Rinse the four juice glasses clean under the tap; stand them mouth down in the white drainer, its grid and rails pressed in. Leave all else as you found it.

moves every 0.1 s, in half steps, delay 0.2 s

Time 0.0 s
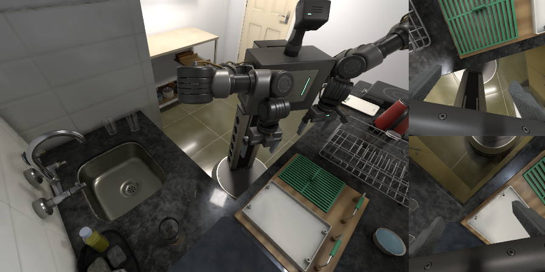C545 R555644366500600500598500519110e495568365 L622644399500600500402500480110e670533406

hold
R500496500 L500496500
R500488500e500488500 L500488500e500488500
R500474500e500474500 L500474500e499474498
R500462500e500460500 L500462500e499460498
R501452502e500454500 L501452502e501454502
R501440502e500446503 L501442502e506448508
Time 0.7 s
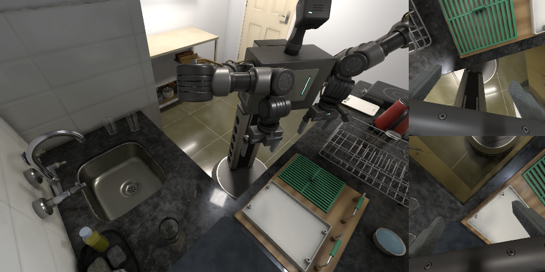C545 R555640366500600500598500519110e495564365 L622641398500600500402500480110e670529407

R501444502e500450503 L501446502e504450505
R500450500e498452501 L500452500e501452502
R500458500e500456500 L500456500e499456498
R499456498e500456500 L499454498e500456500
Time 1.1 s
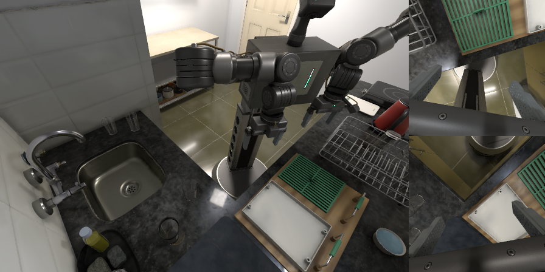C545 R555629366500600500598500519110e495554365 L622630399500600500402500480110e671519408

R500454500e500454500 L500452500e500454500
R500454500e500454500 L500454500e500454500
R501454502e500454500 L501454502e500454500
R501456502e500456500 L500456500e499456498
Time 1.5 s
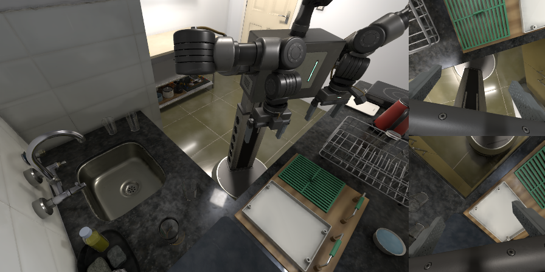C545 R555620366500600500598500519110e494545365 L622621399500600500402500480110e671510408

R500458500e500456500 L500458500e499456498
R500458500e500456500 L500458500e499456498
R500454500e500456500 L500456500e500454500
R500454500e500456500 L500456500e500456500
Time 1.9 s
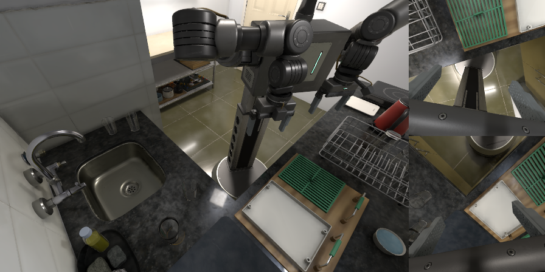C545 R555612366500600500598500519110e495536365 L622612399500600500402500480110e671501407

R500458500e500458500 L501458502e499458498
R500468500e500464497 L501466502e497462492
R500480500e501476494 L500478500e496474491
R500492500 Le495488494
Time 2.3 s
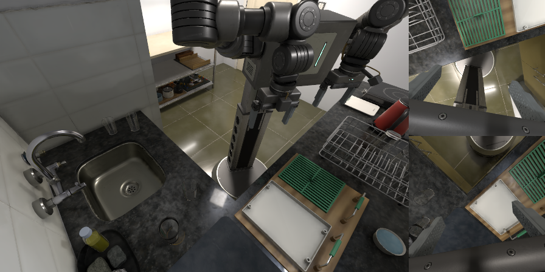C545 R555603366500600500598500519110e495528365 L622604399500600500402500480110e671492407

hold
L500500500
hold
hold
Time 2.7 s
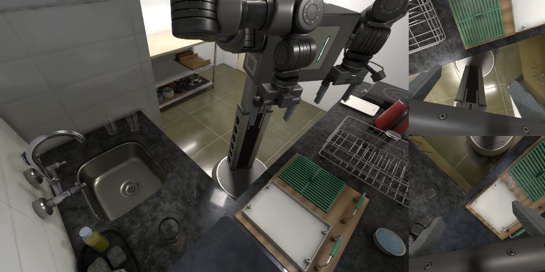C545 R555602366500600500598500519110e495526365 L622602398500600500402500480110e670491406

R500498503504506502500e505490504 L501498502505496496500
R498498504510514507500e515474506 L502498503511492492500
R496498505520526513500e530456510 L504498505522486486500
R496500508527538519500e542448508 L504498509531480479500
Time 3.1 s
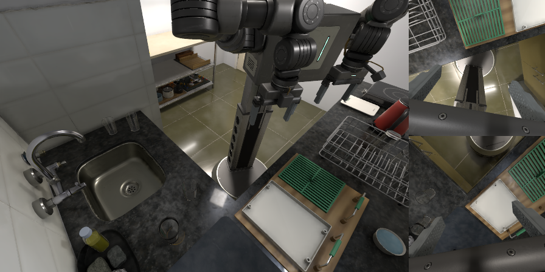C545 R555601366499600502599501517110e496524365 L622602399502600502402502479110e669491406

R497498510533544523500e550446507 L506498511536476475500
R498498507533544523500e550452507 L506498511536476475500
R496496505525534516500e542462508 L503498508528482481500
R498498504516522511500e528474507 L501498504519488488500
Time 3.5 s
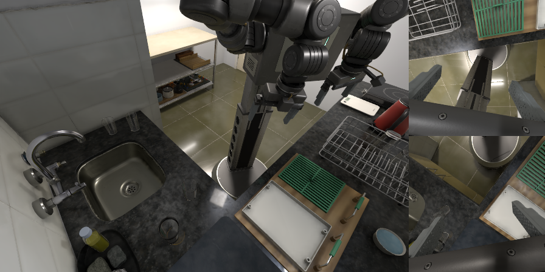C545 R554601368490598519599511496110e502517366 L623602400512597520407518469110e664494403

R499498506506512505500 L501498504510494493500
hold
R500498503500500500500 L500500503500500500500
hold
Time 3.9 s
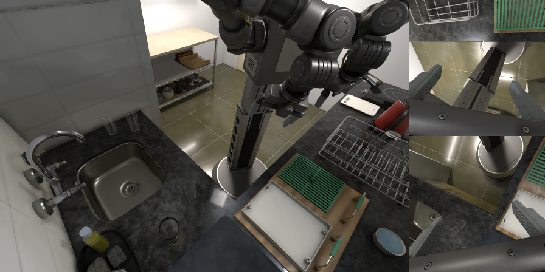C545 R554601369487593533596521480110e508511367 L624601401520591536413533464110e660497399

hold
B498500499
B491500494
L500498503 B482500488
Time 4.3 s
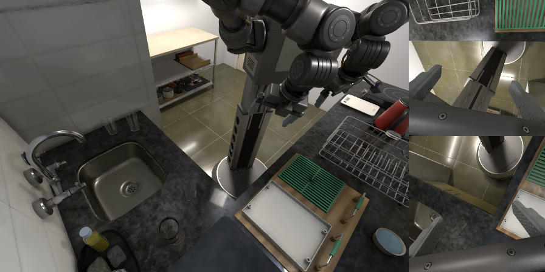C545 R554601369487593533596521480110e508511367 L623601401519591536412533464110e660497399

B472500481
B463501475
L496496511 B455501470
B447502466
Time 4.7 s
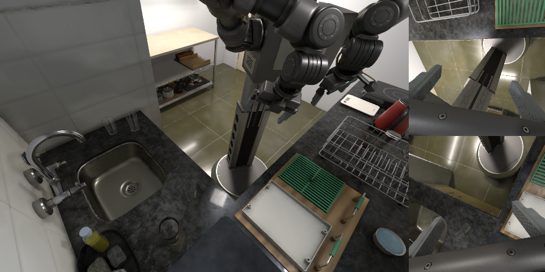C545 R548601378488593534595521477110e501511383 L619602408520591536411532468110e654497407

B442502463
B436502460
R501498504 B434502459
B431503455
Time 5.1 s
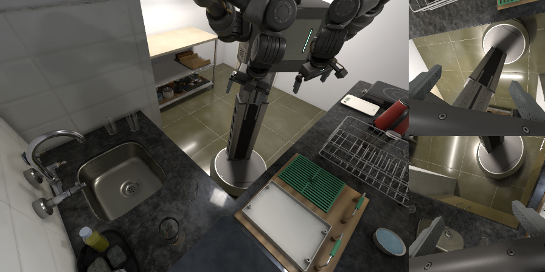C545 R536601404491593535592521468110e491511409 L610601427524591533408533476110e646497420

B432503455
B432503457
B434503459
B436503460
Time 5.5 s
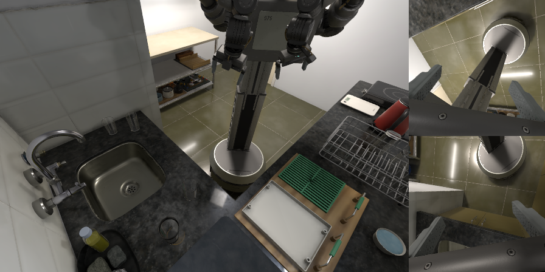C545 R523601442496593536587521456110e480511452 L599601455528591530406533489110e634497443

B443502464
B448502468
B456502472
B464501477
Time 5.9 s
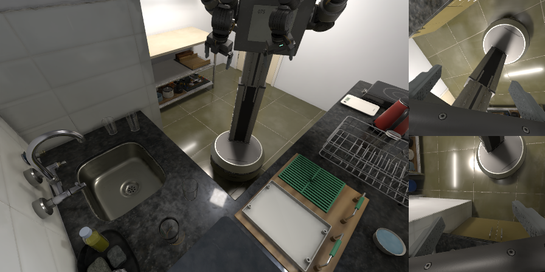C545 R517601478500593536581521445110e474511494 L594601482531591526405533500110e627497466

B472501484
R503502490 L501502492 B482501490
B492501495
B502501498
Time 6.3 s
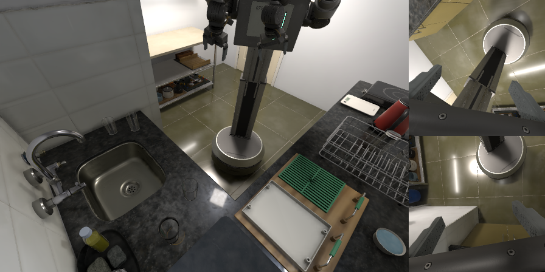C545 R515601502503593535577521439110e474511521 L592601499533591523406533507110e623497481

B511500496
B520500492
B529500489
B537500487
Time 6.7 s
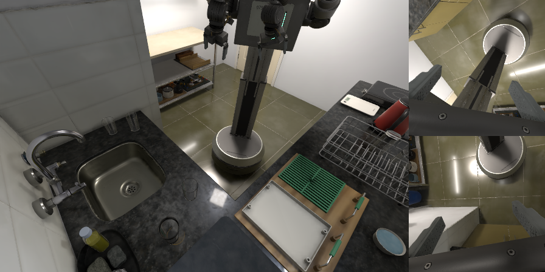C545 R515601501503593535577521439110e474511519 L592601498533591523406532508110e623497479

B544500484
B551499483
B557499483
B562499483
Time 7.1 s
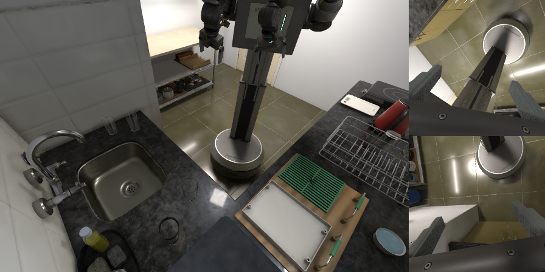C545 R507601486504593535575521437110e465511504 L584601481534591522406532511110e613497458

B565499483
B568499481
B569499481
B569498481
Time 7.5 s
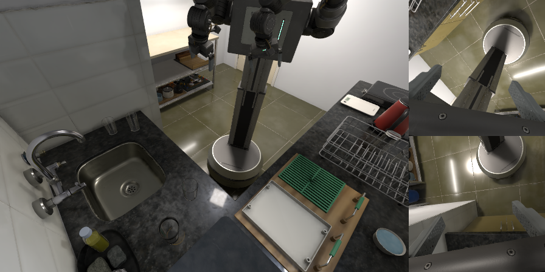C545 R497601467506593535572521433110e457511490 L573601459535591521407532515110e603497438

B569498482
B566499484
B564499485
B559499484
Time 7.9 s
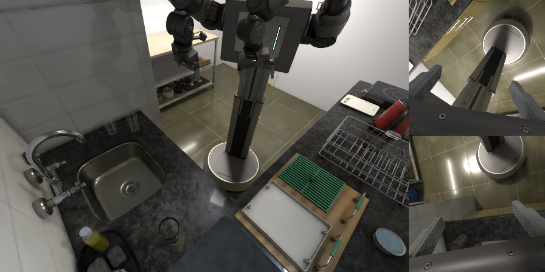C545 R482601444508593535568521429110e443511469 L557601432536591519408532520110e586497409

B554499486
B548499488
B541499490
B533499492
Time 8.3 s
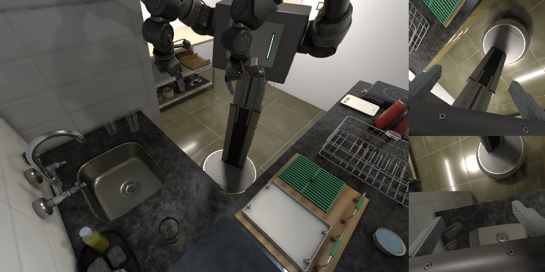C545 R467601423510593535564521426110e429511448 L542601406537591517409532525110e568497381

B524499495
B515499498
B506500500
hold
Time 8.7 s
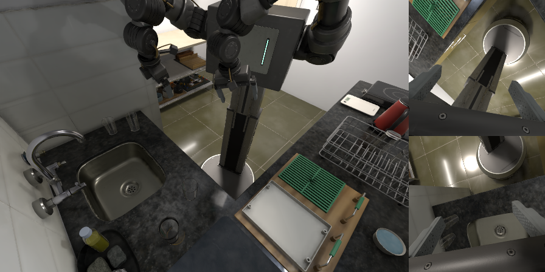C545 R459601413511593535562521425110e423511441 L533601395538591516409533527110e561497371

hold
hold
hold
hold
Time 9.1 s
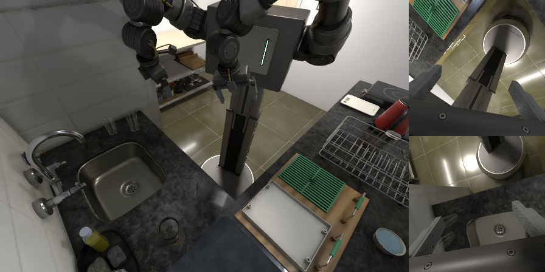C545 R459601413510593534562521425110e423511440 L534601395537591516409532527110e561497370

R507502482502504493460
R522502466503512485460
R539506435508522471460
R549508410512530460460
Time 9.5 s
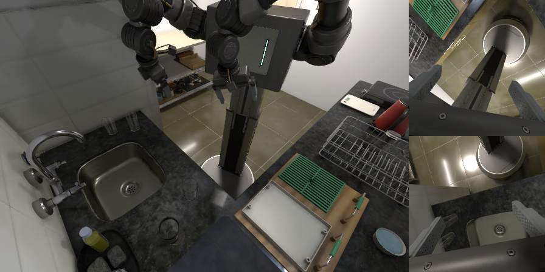C545 R460601411514593535562520424101e423513439 L534601395538591516409532527110e561497370

R554508393516538452460
R552506390517542449471
R549500397518544448500
R546496405520544447500
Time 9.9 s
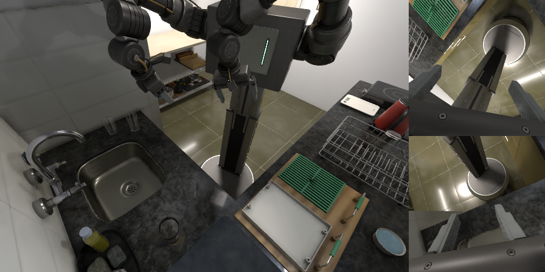C545 R468602396541584536551513415051e423522431 L534601395537591516409532527110e561497371

R541490416522544446500
R535488420523546447500
R527486427524546446500
R521484431526546448500
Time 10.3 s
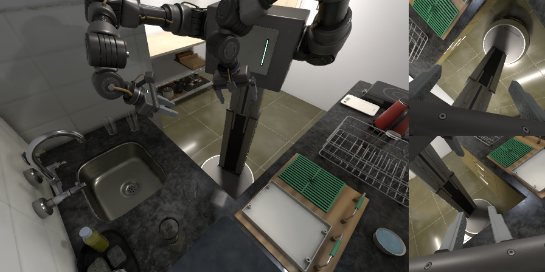C545 R477601377576558529528511405036e420541423 L534601395537591516409532527110e561497370

R514480439528546448500
R507476447531546449500
R500472457533546447500
R493470465534546446500
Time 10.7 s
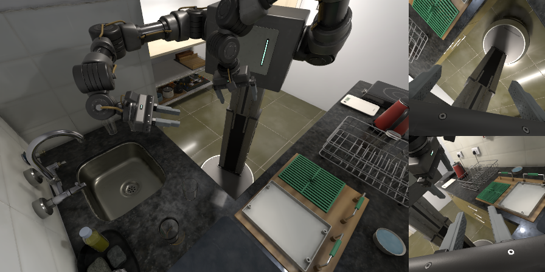C545 R482598362598520507502525403036e415574428 L534601395537591516409532527110e561497370

R484468472536546448500
R476466478538544448500
R467462490541542448500
R461462502543542447500
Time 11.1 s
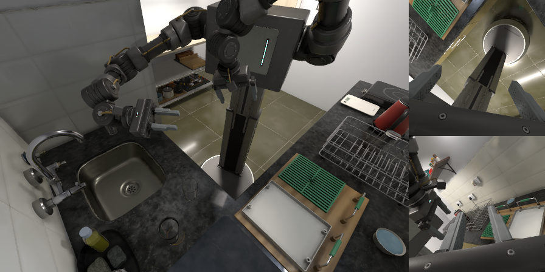C545 R480592355597487478487549414036e417604441 L534601395537591516409532527110e561497370

R453458514544542446500
R445456527546540445500
R438454540547538446500e538574596
R436456549544532452500
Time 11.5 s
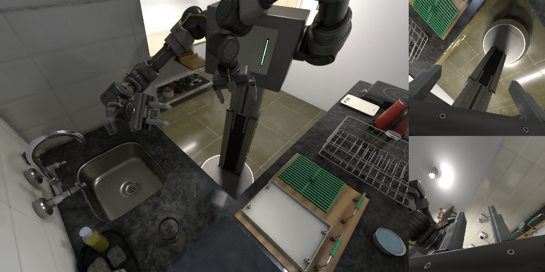C545 R472585355578468446488576436036e424625460 L534601395537591516409532527110e561497370

R448464544532524463500
R466476531521516474500
R482488516512508486500
hold
